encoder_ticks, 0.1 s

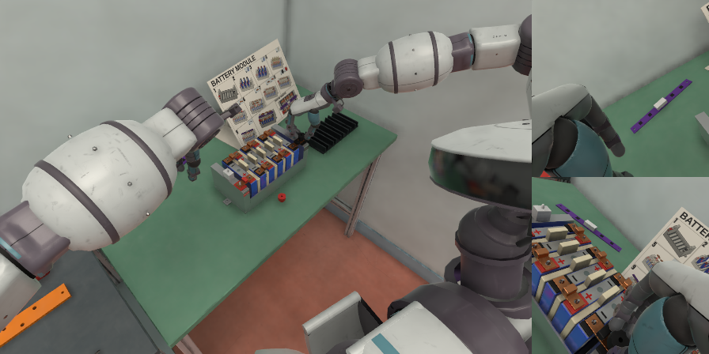R joints 139 50 -124 107 87 -35 20, 753 -169 153, -1 0 -100, 78 62 -1, 18, tips 21 38 153, 33 77 154, 8 76 154. L joints 146 63 -107 128 68 -86 87, 641 260 309, 1 0 -100, -93 -36 0, 11, tips 22 -36 153, 23 -81 155, 9 -54 93. Torso joints 435. Base. Camera 101 331 850, 58 -32 -75, -50 -87 -2
3632,2618,637,3261,3033,1654,2279,18,21,38,153,33,77,154,8,76,154,3712,2760,831,3510,2827,1074,3032,11,22,-36,153,23,-81,155,9,-54,93,435,0,0,2048

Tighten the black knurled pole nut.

3584,2629,707,3303,2830,1547,2580,3,24,61,146,32,67,151,8,66,150,3710,2760,830,3510,2826,1075,3033,11,22,-36,154,23,-80,155,9,-54,93,436,0,0,2048
